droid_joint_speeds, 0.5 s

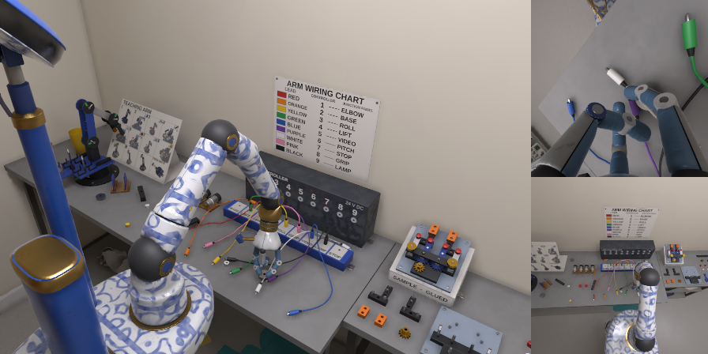R joints -2 43 -7 109 -6 47 -19, 411 -67 852, -35 -14 -93, 87 31 -37, 24, tips 0 28 102, 14 8 147, -14 7 146. Torso joints 575. Base. Camera -372 -681 1841, 67 52 -53, 62 -79 1

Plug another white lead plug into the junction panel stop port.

[0.02, 0.07, 0.00, -0.01, 0.03, -0.03, 0.02, 0.83, 0.000, 0.000, 0.000, 0.000, 0.000, 0.000, 0.000, 0.000, 0.000, 0.000, 0.000, 0.000, 0.000]
